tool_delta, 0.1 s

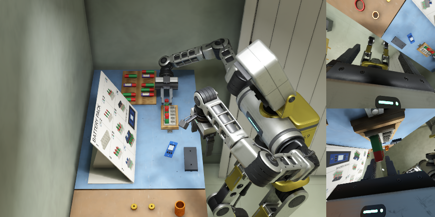R 24 1401 1478, 1 35 -94, 100 0 1, 27. L 140 1149 1011, 0 100 0, -36 0 93, 110. Base. Camera 1484, 0 70 71, 100 0 0

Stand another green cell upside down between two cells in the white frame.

R500500500500500500505
